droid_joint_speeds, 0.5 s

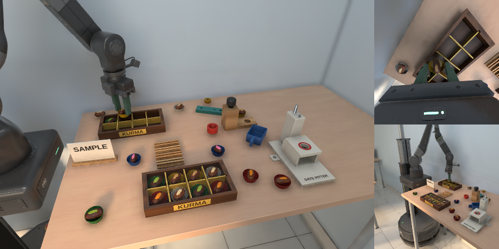R joints -40 36 112 0 32 -5, 377 185 865, 0 0 -100, 71 -71 0, 41. Torso joints 464. Base. Camera 475 -540 1286, 15 80 -58, 98 -20 -2

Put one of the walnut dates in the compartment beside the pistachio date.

[0.00, 0.09, 0.01, 0.00, -0.10, 0.00, 0.52, 0.000, 0.000, 0.000, 0.000]
